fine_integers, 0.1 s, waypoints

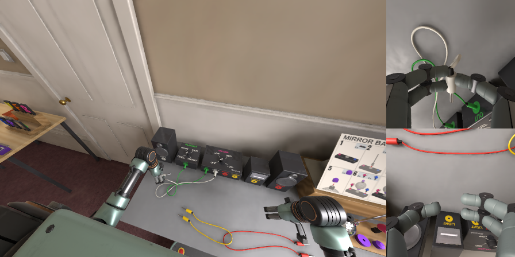R 355 -280 176, 17 4 -98, -25 97 0, 26, tips 0 -22 129, 12 21 130, -12 21 130. L 413 289 84, 6 -14 -99, 91 42 0, 6, tips 0 13 129, 12 -10 131, -12 -11 131. Base. Camera 132 23 815, 69 19 -70, 26 -96 0
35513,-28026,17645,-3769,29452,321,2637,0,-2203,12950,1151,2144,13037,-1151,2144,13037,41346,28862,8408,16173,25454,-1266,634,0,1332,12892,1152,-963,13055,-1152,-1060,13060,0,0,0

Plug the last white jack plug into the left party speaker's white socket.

35430,-28079,17661,-3713,29430,340,2557,0,-2184,12945,1151,2097,13095,-1152,2097,13095,41260,28795,8481,16175,25455,-1248,0,0,-543,11578,1152,633,12035,-1151,642,12038,9,55,5
